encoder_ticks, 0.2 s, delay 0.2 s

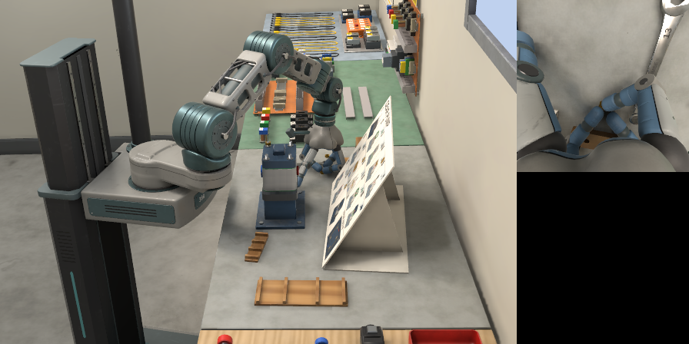R joints 20 -85 55 77 0 54 -2, 403 350 792, -4 -9 -100, 38 92 -10, 127, tips 0 -125 136, 11 0 130, 0 21 124, -12 0 130. Torso joints 585. Base. Camera 767 -1436 1713, -27 86 -44, 96 27 -5
2275,1076,2677,2920,2052,2661,2022,127,0,-125,136,11,0,130,0,21,124,-12,0,130,585,0,0,2048

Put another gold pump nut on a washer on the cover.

2272,1079,2683,2917,2052,2660,2022,127,0,-126,136,4,0,133,0,21,125,-4,0,133,584,0,0,2048
